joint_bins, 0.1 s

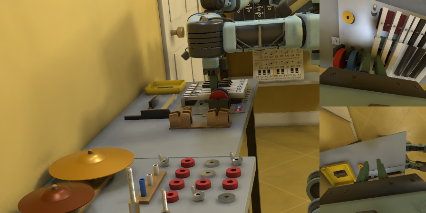R joints 139 55 -98 115 -80 91 -31, 470 -256 105, 1 0 -100, -100 -1 -1, 23. L joints 126 24 -94 112 -89 87 -92, 437 53 39, 1 0 -100, 1 -100 0, 13. Torso joints 319. Base. Camera 146 1732 468, 27 -93 -26, -96 -25 -11

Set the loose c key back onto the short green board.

128 128 128 128 128 128 128 53 128 128 128 128 128 128 128 65 128 128 128 128
